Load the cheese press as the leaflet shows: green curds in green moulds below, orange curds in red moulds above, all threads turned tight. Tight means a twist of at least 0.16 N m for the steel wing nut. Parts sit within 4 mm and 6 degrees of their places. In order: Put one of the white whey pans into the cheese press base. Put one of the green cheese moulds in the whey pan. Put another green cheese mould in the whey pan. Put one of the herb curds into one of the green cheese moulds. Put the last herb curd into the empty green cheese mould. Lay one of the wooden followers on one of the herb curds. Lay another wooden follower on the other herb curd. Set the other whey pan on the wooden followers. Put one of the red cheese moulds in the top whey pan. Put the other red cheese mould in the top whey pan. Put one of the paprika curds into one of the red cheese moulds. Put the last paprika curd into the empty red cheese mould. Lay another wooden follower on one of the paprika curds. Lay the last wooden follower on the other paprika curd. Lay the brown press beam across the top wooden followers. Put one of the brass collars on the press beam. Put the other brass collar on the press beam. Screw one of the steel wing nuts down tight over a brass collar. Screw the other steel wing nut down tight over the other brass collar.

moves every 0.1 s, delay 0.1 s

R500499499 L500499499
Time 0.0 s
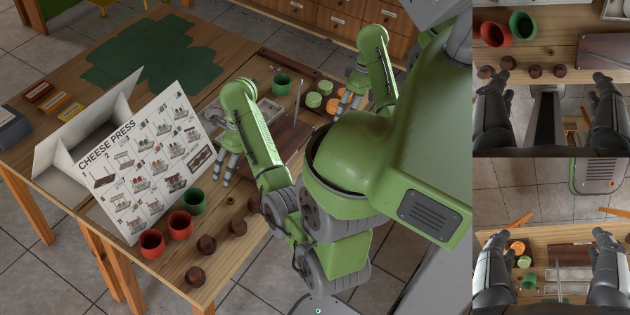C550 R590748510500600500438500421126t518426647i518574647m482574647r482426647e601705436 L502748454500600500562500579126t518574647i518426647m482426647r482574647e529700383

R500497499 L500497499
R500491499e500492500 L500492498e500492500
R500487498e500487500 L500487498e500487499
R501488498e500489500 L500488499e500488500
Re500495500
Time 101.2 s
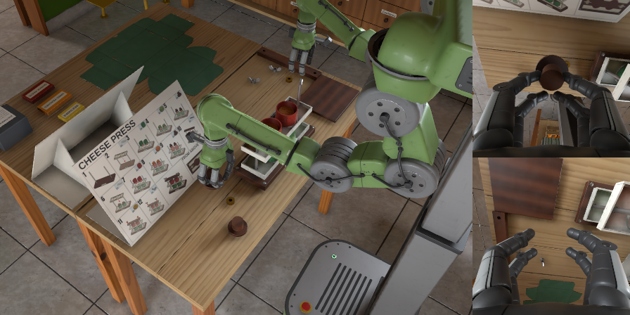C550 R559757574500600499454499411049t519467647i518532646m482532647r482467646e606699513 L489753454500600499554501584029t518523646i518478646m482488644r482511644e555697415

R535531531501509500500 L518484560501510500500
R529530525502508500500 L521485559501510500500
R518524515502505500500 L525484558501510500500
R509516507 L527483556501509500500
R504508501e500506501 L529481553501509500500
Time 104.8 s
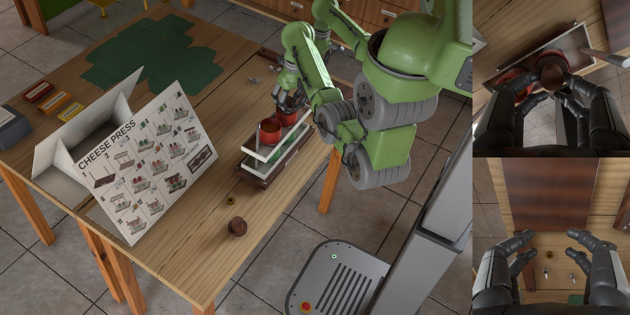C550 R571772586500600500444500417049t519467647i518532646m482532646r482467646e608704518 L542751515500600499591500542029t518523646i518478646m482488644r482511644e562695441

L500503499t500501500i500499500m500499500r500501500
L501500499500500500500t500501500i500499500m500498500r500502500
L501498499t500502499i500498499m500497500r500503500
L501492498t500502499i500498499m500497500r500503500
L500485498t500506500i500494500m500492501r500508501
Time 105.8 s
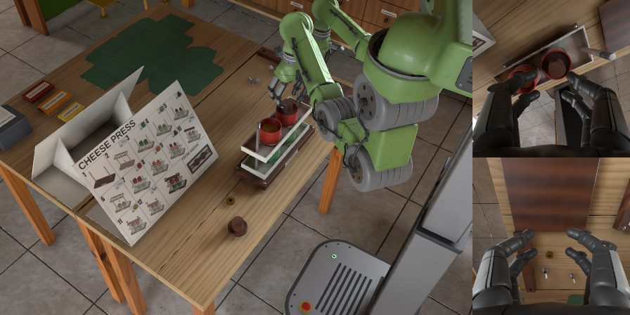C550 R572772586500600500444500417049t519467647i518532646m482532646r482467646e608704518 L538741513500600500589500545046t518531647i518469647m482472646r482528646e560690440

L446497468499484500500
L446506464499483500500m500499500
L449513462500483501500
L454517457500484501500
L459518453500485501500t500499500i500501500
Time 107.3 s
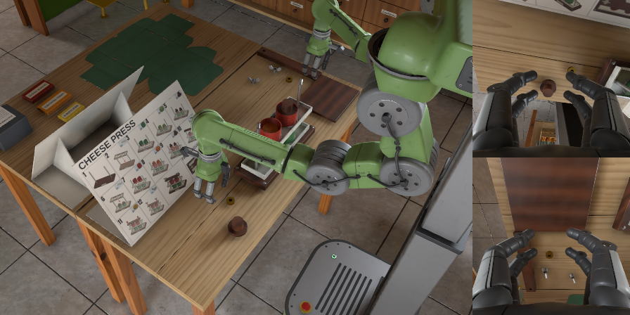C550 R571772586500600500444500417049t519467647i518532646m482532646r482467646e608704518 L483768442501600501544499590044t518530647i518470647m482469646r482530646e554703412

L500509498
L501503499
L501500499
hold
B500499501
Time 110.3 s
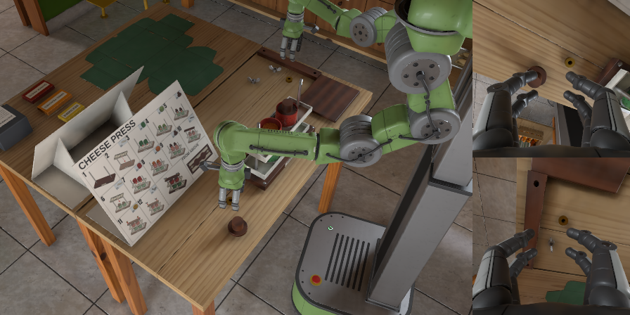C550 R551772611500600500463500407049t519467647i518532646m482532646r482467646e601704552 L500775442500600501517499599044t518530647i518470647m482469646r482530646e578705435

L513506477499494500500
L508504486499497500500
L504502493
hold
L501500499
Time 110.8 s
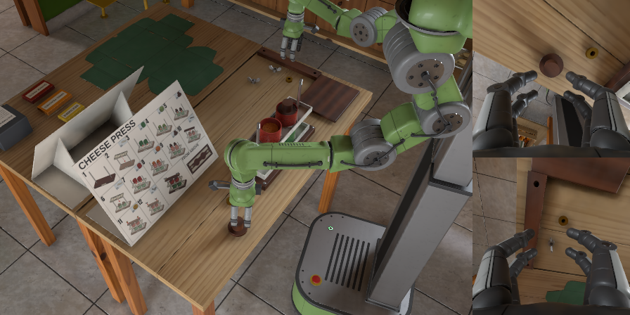C550 R551772611500600500463500407049t519467647i518532646m482532646r482467646e601704552 L505777433500600501509499600044t518530647i518470647m482469646r482530646e581706434

hold
hold
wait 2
L501500501
hold
L501499500
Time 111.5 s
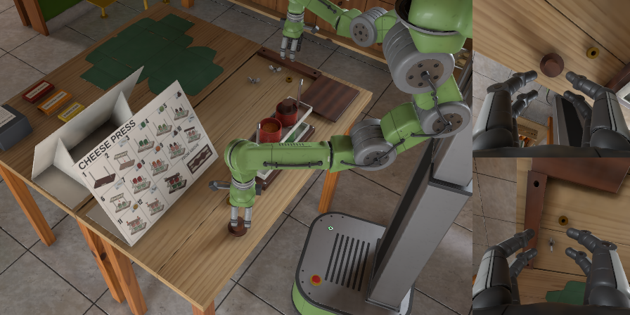C550 R551772611500600500463500407049t519467647i518532646m482532646r482467646e601704552 L505778433500600500510500600044t518530647i518470647m482469646r482530646e581706434

hold
hold
R499503507500502500500 L503507499
R498509516500505500500 L504516499
R499516527500512500500 L503523499
R501521533500516500500 L502525500t500497500i500503500m500502500r500498500
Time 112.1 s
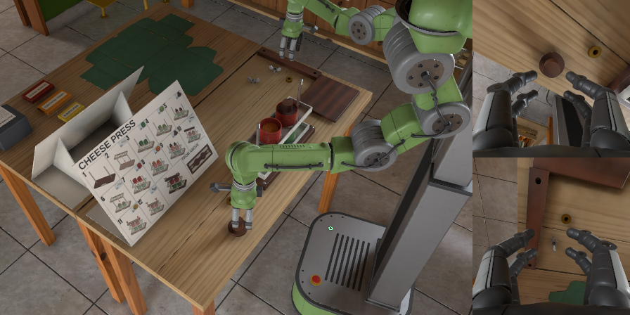C550 R551774615500600500459500409049t519467647i518532646m482532646r482467646e599703555 L506781433500600500509500600044t518530647i518470647m482469646r482530646e582707434

R502517529501514500500 L502522500t500491500i500508500m500508500r500492500
R502511519501509501500 L501516500t500497500i500502500m500502500r500498500
R502505509 L501509498t500495499i500507499m500507499r500493499
L502504498t500497500i500502500m500501500r500498500
R501498499501500500500 Lt500495500i500505500m500504500r500496500
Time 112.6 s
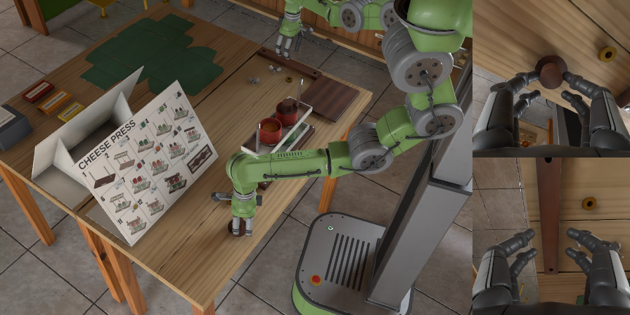C550 R551782627500600499442499418049t519467647i518532646m482532646r482467646e595701566 L506791433500600500509500600033t518524647i518476646m482475646r482525646e581709434

Lt500501500i500499500m500503500r500496500
Lm500504500r500496500
Lt500498499i500501499m500501500r500500501
Lt500493499i500507499m500504499r500497499
L500498499t500490498i500511498m500507498r500493498
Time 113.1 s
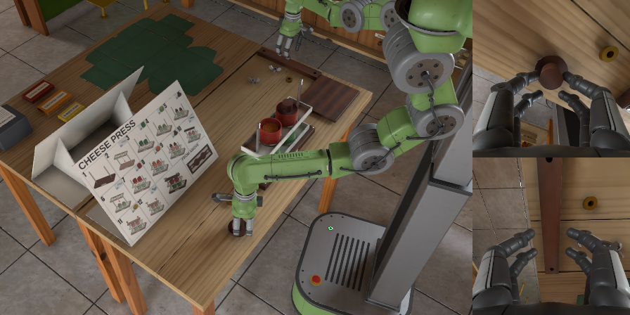C550 R551782627500600500442500418049t519467647i518532646m482532646r482467646e595701566 L506791433500600500509500600032t518523647i518475646m482479646r482521647e581709434

L500492499t500492498
L500484501i500512497m500506499r500494498
L498469507m500503499
L496457514500501500500
L492451525500502500500i500511497
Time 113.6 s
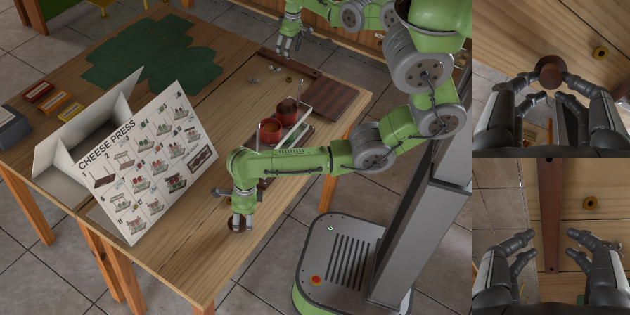C550 R551782627500600500442500418049t519467647i518532646m482532646r482467646e595701566 L505782435499600500510500600029t518521647i518476647m482486644r482513644e582706435

L489451536500503499500
L488453544500503499500
L488457548500503499500
L491459551501504500500
L495460553501504500500
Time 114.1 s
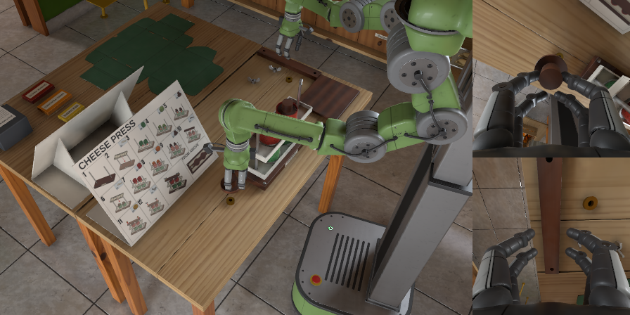C550 R551782627500600500442500418049t519467647i518532646m482532646r482467646e595701566 L499757457500600500515500599029t518521647i518476647m482487644r482513644e574699439

L502460553501503499500
L508460552501503499500
L516462550501503500500
L524465548500503500500
L534473542500501499500
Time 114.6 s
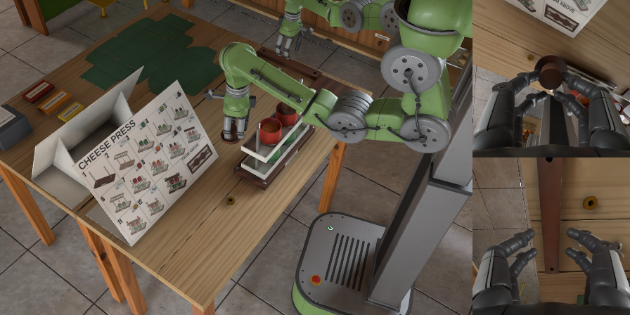C550 R551782627500600500442500418049t519467647i518532646m482532646r482467646e595701566 L503737485499600500521500598029t518521647i518476647m482487644r482513644e569690447

L541482534501499499500
L550498523501496499500
L555512513501493499500
L553522504501493499500
L544527499500494499500
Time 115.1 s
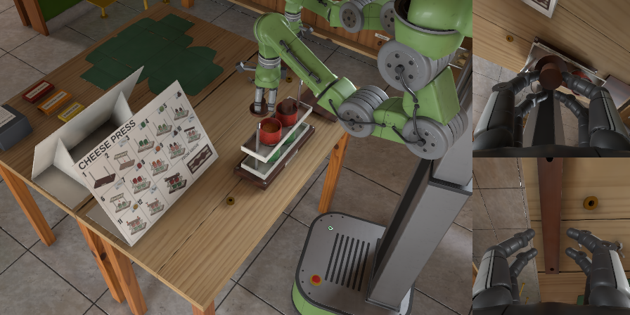C550 R551782627500600500442500418049t519467647i518532646m482532646r482467646e595701566 L525733499499600500516500599029t518521647i518476647m482487644r482513644e577692446

L528525498500495499500
L514519498
L505510499
hold
hold
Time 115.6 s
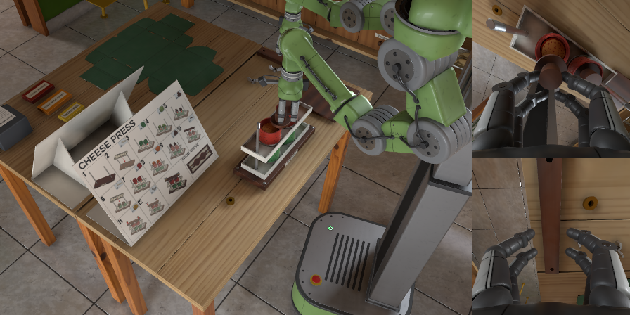C550 R551782627500600500442500418049t519467647i518532646m482532646r482467646e595701566 L538744499500600500509500600029t518521647i518476647m482487644r482513644e584699440

hold
hold
hold
L500500498
hold
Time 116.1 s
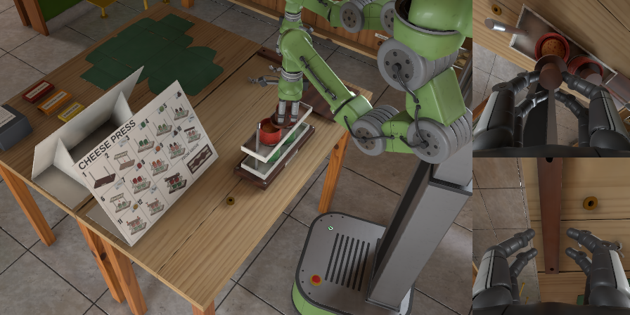C550 R551782627500600500442500418049t519467647i518532646m482532646r482467646e595701566 L538744499500600500509500600029t518521647i518476647m482487644r482513644e584699440

hold
hold
L501499498
hold
hold
hold
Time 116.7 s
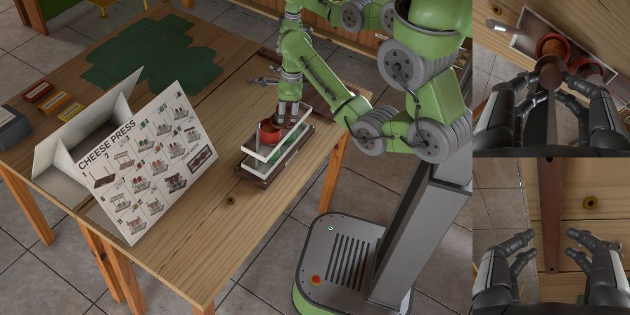C550 R551782627500600500442500418049t519467647i518532646m482532646r482467646e595701566 L538744499500600500509500600029t518521647i518476647m482487644r482513644e585699440

R501507498 L493501500
R502515498 L486502502
R502522497 L485505502
R502525498t500503500i500497500m500498500r500503500 L487507501
R502523498t500508500i500492500m500492500r500508500 L492511500499500501500
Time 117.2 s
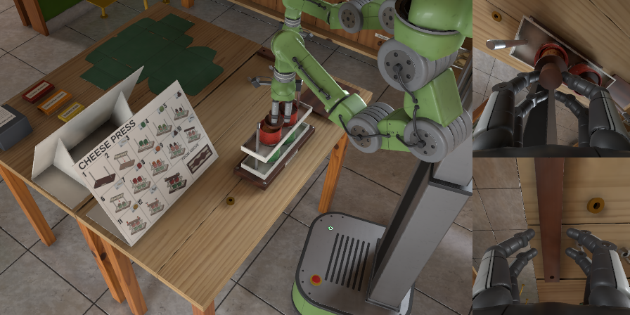C550 R552791627500600500442500418048t519468647i518532647m482532646r482468646e594702567 L532746500501600500510500600029t518521647i518476647m482487644r482513644e581700443

R502516499t500506500i500496500m500495500r500505500 L497512499
R501508498t500506499i500490498m500490498r500510498 L501511497
R501502498t500514496i500480494m500480494r500520494 L502508495
Rt500522492i500468487m500469488r500531488
Rt500522492i500469487m500470488r500532487
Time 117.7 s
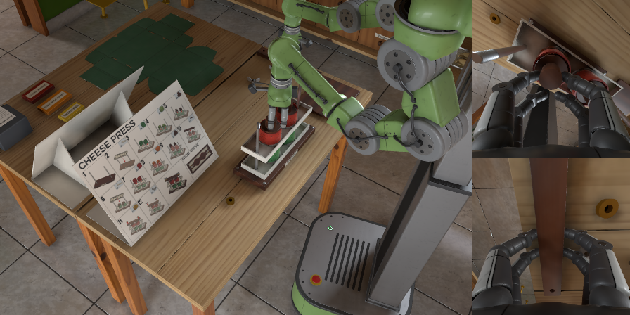C550 R552796627500600500442500418034t519474646i518525646m482525646r482474646e593703568 L531751499500600499510501600029t518521647i518476647m482487644r482513644e582702442

L500501500
R500498499 L500503501
R500492498
R500483496500499500500 L500500500t500495498i500509497
R496472487500495500500 L501500499t500498499i500503499
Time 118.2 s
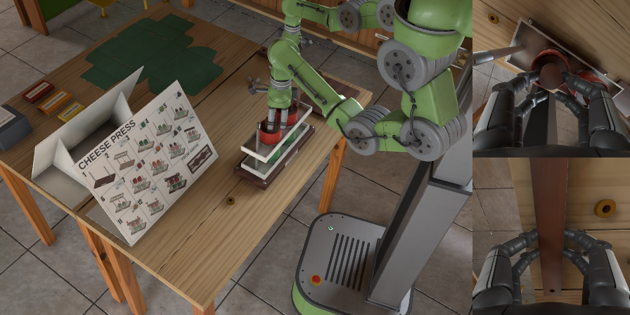C550 R552793626500600500443500418034t519475646i518525646m482525646r482475646e594703567 L531752500500600499510501600029t518522647i518476647m482487644r482513644e581702443

R492464475500492500500 L501501498t500501500i500499500r500501500
R488460462500488500500 Lt500501500i500498500m500498500r500502500
R484462452500485500500 L501498498t500502500i500498500m500497500r500503500
R481466447499483500500 L501492498t500502500i500498500m500496500r500503500
R480469447499483500500 L500485499t500505500i500495500m500492501r500508501
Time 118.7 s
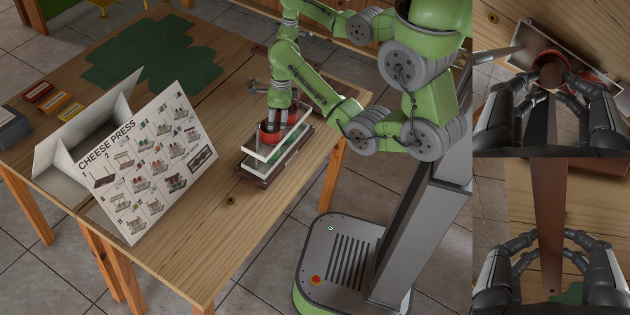C550 R545774606499600501463501407034t519475646i518525646m482525646r482475646e599704551 L531751499500600499510501600034t518524647i518474647m482484644r482515644e581702443

R480470446499484499500 L498476500t500507500i500494500m500488502r500513502
R480471445499485499500 L494470502t500502500i500499500m500492502r500508502
R480470445499485500500 L480470505500501500500t500503500i500499500m500491502r500509502
R481469445499485500500 L465475508t500501500m500495501
R484467445499485500500 L453484505500502500500t500501500
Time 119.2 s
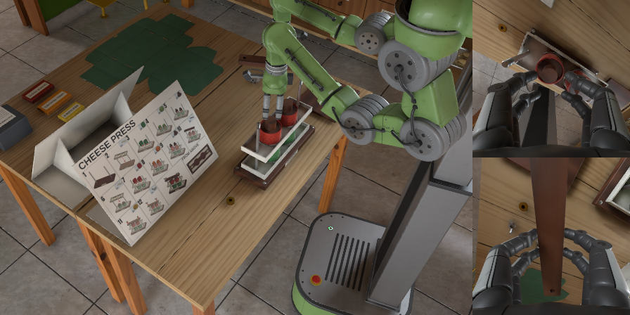C550 R534758577500600501490501400034t519475646i518525646m482525646r482475646e602700539 L522738502500600499511501599044t518530647i518470647m482472646r482528646e575694449

R488465447499484500500 L449494496501502500500t500499500i500501500m500499500r500501500
R493462448498481499500 L453505480501502500500
R498460448498479499500 L461514464
R503459447499477499500e504486489 L473519450t500496499i500506499m500506499r500494499
R506461446499475500500e504490489 L484521442500499502500t500498500i500502500m500501500r500498500
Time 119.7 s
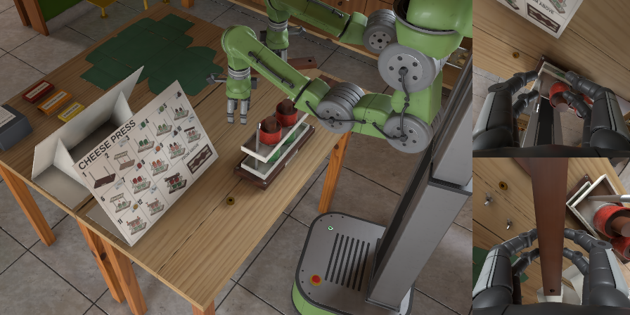C550 R531739550500600501525501403034t519475646i518525646m482525646r482475646e605693531 L500741489501600500513500599041t518528647i518472647m482472646r482528646e564693450

R509466444499474500500e505492490 L494521439500498502500t500497499i500504499m500503499r500496499
R512474442499473499500e505493490 L499521439500498501500t500495499i500507498m500506499r500494499
R514485440499473499500e508496490 L502523440t500499500i500502500m500501500r500498500
R515496440499474499500e509501491 L504525441499499500500t500496499i500506499m500506499r500494499
R515506444499477499500e507507492 L506527442499498500500t500502501i500497501m500498501r500503501e510506492
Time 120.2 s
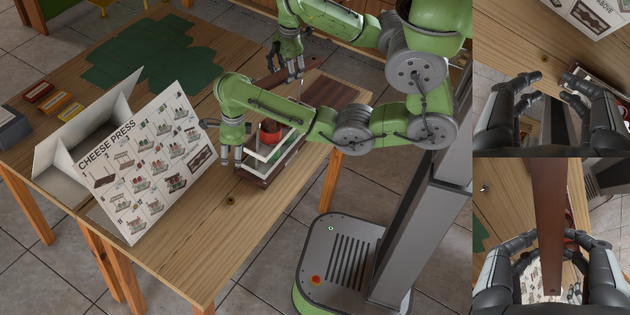C550 R537728519499600501567502426034t519475646i518525646m482525646r482475646e610692526 L498753457500600501510499599031t518524646i518478646m482477645r482522646e573699438

R514511451499481499500 L507530445i500497501m500498501
R510511467499487499500 L507532453
R507510481499492499500 L506534463
R504506492 L504527479
R502502498499499500500 L502519492
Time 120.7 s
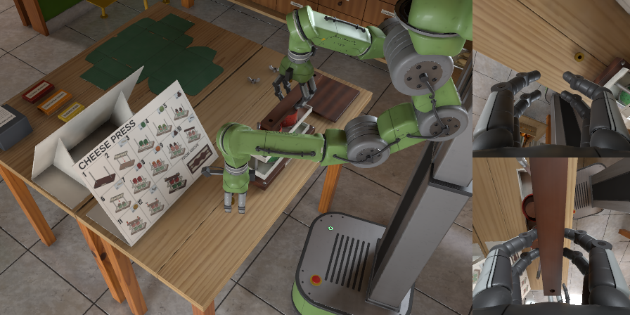C550 R542733503500600501582500442034t519475646i518525646m482525646r482475646e611695524 L501770435501600501509499600035t518526647i518475647m482475646r482525646e577704435

L501509498
L502503500
L502499500500500501500
hold
hold
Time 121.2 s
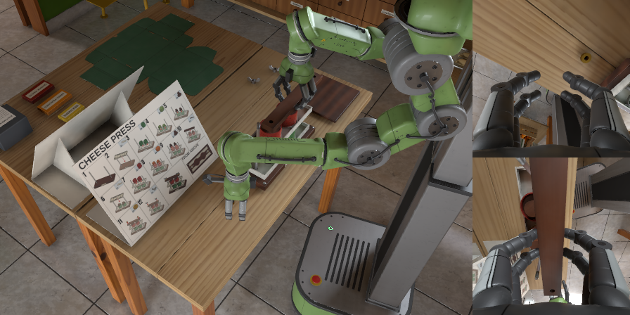C550 R542733504500600500582500442034t519475646i518525646m482525646r482475646e612696524 L501772434500600500509500600035t518526647i518475647m482475646r482525646e578705434

hold
hold
hold
R502500501 L501500501
L501499502
R502499501 L501499502
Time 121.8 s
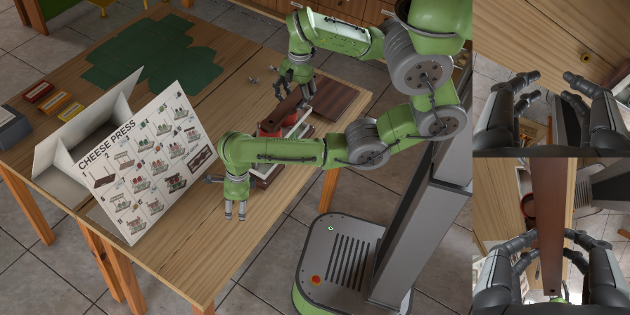C550 R542733504500600500582500442034t519475646i518525646m482525646r482475646e612696524 L501772435500600500509500600035t518526647i518475647m482475646r482525646e578705435

hold
hold
hold
R496499504
R490499509
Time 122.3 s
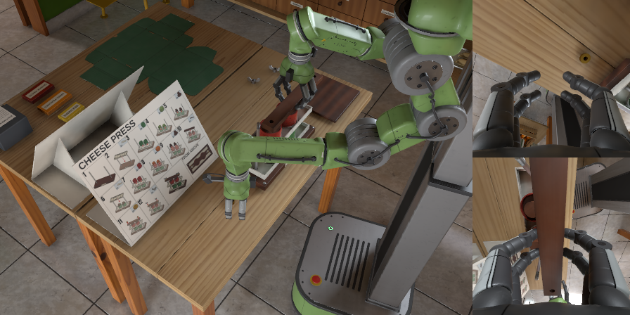C550 R541733504500600500582500442034t519475646i518525646m482525646r482475646e611696524 L501772435500600500509500600035t518526647i518475647m482475646r482525646e578705435

R483500514
R480501515e485497500
R487505510e492497501 Le500502500
R495508505e500500501
R500509501
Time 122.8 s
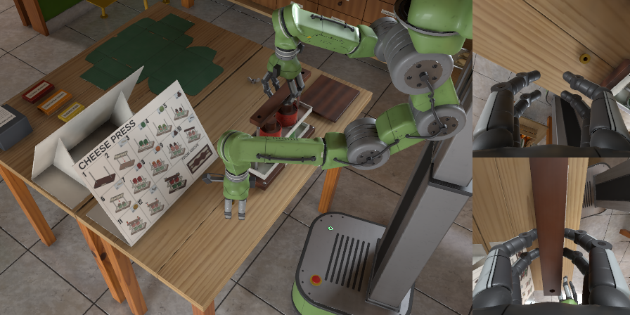C550 R533736510501600500582500442034t519475646i518525646m482525646r482475646e606695524 L501773435500600500509500600035t518526647i518475647m482475646r482525646e578705435

R502506500
hold
R501501501
hold
hold
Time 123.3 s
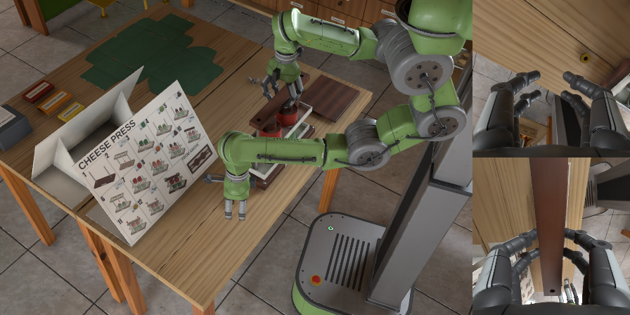C550 R533737510500600500582500442034t519475646i518525646m482525646r482475646e606696524 L501772435500600500509500600035t518526647i518475647m482475646r482525646e578705435

R502504501
R502509501
R502511501
R502511501
R502506501
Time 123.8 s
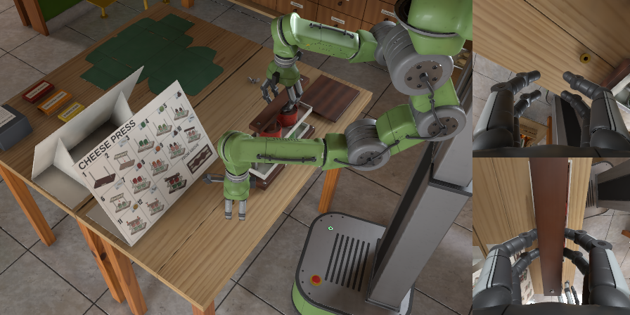C550 R533741510500600500582500442034t519475646i518525646m482525645r482475646e607699524 L501772435500600500509500600035t518526647i518475647m482475646r482525646e578705435

R503504501
R502505501
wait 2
R501502502
R500501503
R499501503
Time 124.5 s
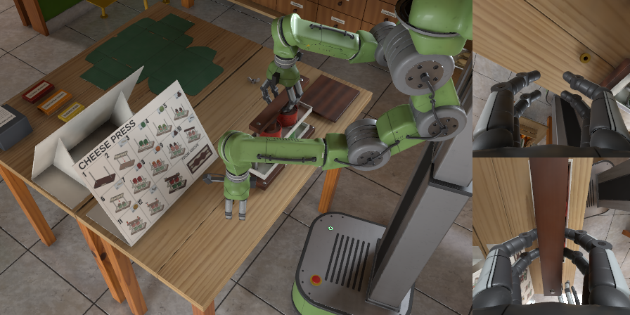C550 R533741510500600500582500442034t519475646i518525646m482525645r482475646e606699524 L501772435500600500509500600035t518526647i518475647m482475646r482525646e578705435

hold
R501501500
R502501498
R503501497
hold
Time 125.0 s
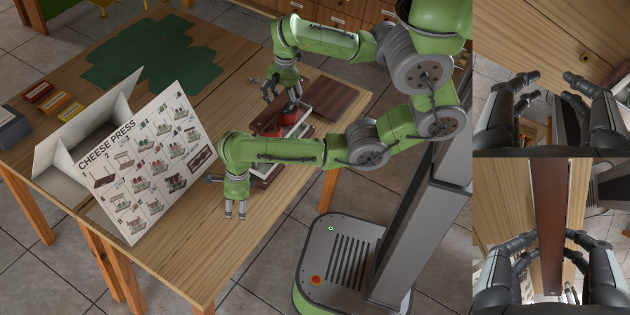C550 R533742510500600500582500442034t519475646i518525646m482525646r482475646e606698524 L501772435500600500509500600035t518526647i518475647m482475646r482525646e578705435

R503498501
R504498503
R504499504
hold
R503501503
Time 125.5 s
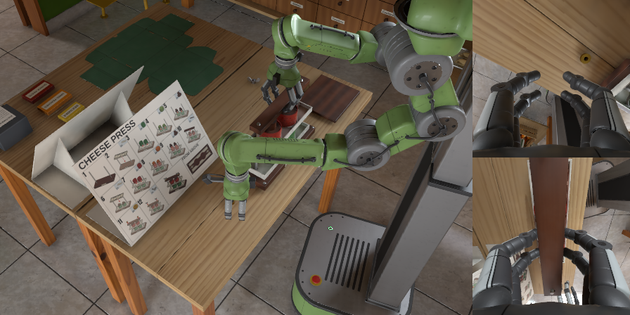C550 R534742510500600500582500442034t519475646i518525646m482525646r482475646e607699524 L501772435500600500509500600035t518526647i518475647m482475646r482525646e578705435

R501503502
hold
hold
hold
R502504501
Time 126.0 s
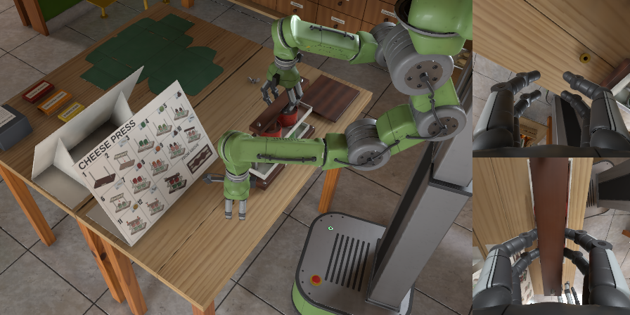C550 R533742510500600500582500442034t519475646i518525646m482525646r482475646e607699524 L501772435500600500509500600035t518526647i518475647m482475646r482525646e578705435

R502508502
R502510502
R501509502t500516495i500476492m500477492r500523492
R502507501t500505498i500492498m500492498r500508498
Rt500499500i500501500m500501500r500499500
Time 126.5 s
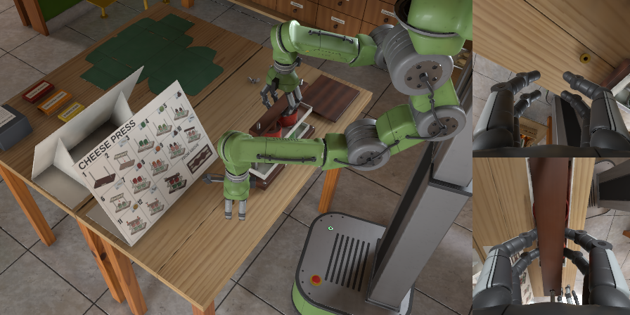C550 R533747510500600500582500442034t519475646i518525646m482525646r482475646e607701524 L501772435500600500509500600035t518526647i518475647m482475646r482525646e578705435

Rt500499500i500501500m500501500r500499500
R502499501t500499500i500502500m500502500r500499500
R502493501t500498500i500502500m500502500r500499500
R501486501t500495500i500506500m500506500r500495500
R501478504t500493500i500507500m500507500r500492500
R501475510t500497500i500503500m500503500r500497500
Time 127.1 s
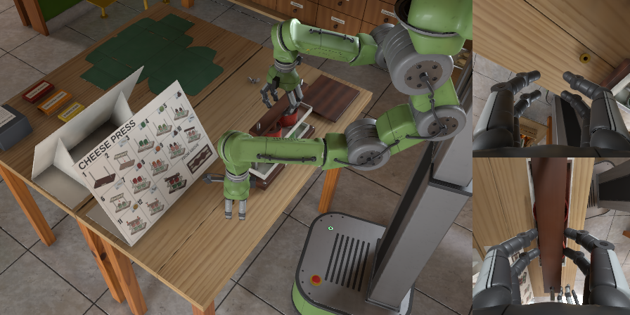C550 R534744510500600500582500442042t519471646i518529646m482529646r482471646e607700524 L501772435500600500509500600035t518526647i518475647m482475646r482525646e578705435

R501476526t500498500i500503500m500503500r500497500
R501481542i500499500m500500501r500501500
R502493554t500504500i500494500m500494500r500506500
R504506559t500502500i500498500m500499500r500502500
R506517560t500504499i500495499m500494499r500506499e503509510
